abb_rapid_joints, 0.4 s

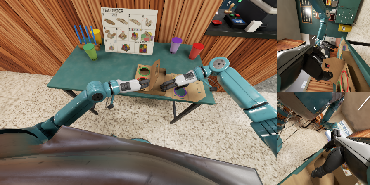R joints 54 37 -49 88 109 -77 -85, 457 -103 97, 3 39 -92, -41 85 34, 84, tips 15 -4 124, 21 96 125, 4 96 126. L joints 9 34 -28 132 48 -34 -54, 432 56 137, 72 -33 -61, -1 87 -49, 52, tips 15 -13 124, 21 -80 125, 4 -80 125. Torso joints 275. Base. Camera 147 14 533, 50 10 -86, 20 -98 0
T_ROB_R: MoveAbsJ [53.6,36.8,-48.5,87.7,109.4,-77.0,-85.3], vmax, fine, tool0;
T_ROB_R: g_MoveTo 84.5;
T_ROB_R: Set_thumb [15.5,-3.7,124.4];
T_ROB_R: Set_index [21.1,95.8,125.5];
T_ROB_R: Set_middle [4.0,95.7,125.6];
T_ROB_L: MoveAbsJ [9.4,33.8,-27.9,131.9,47.6,-33.9,-54.0], vmax, fine, tool0;
T_ROB_L: g_MoveTo 51.6;
T_ROB_L: Set_thumb [15.4,-13.3,124.4];
T_ROB_L: Set_index [21.3,-80.1,125.4];
T_ROB_L: Set_middle [4.0,-79.8,125.1];
Set_torso [274.6];
Set_base [0.0,0.0,0.0];

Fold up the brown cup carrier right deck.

T_ROB_R: MoveAbsJ [50.7,42.7,-48.1,93.1,106.0,-64.6,-71.9], vmax, fine, tool0;
T_ROB_R: g_MoveTo 83.4;
T_ROB_R: Set_thumb [15.1,-3.1,124.7];
T_ROB_R: Set_index [21.2,95.7,125.5];
T_ROB_R: Set_middle [4.0,95.9,125.6];
T_ROB_L: MoveAbsJ [9.2,33.9,-27.9,132.0,47.5,-33.9,-53.9], vmax, fine, tool0;
T_ROB_L: g_MoveTo 51.4;
T_ROB_L: Set_thumb [15.4,-13.6,124.4];
T_ROB_L: Set_index [21.3,-79.2,125.4];
T_ROB_L: Set_middle [4.0,-80.8,125.1];
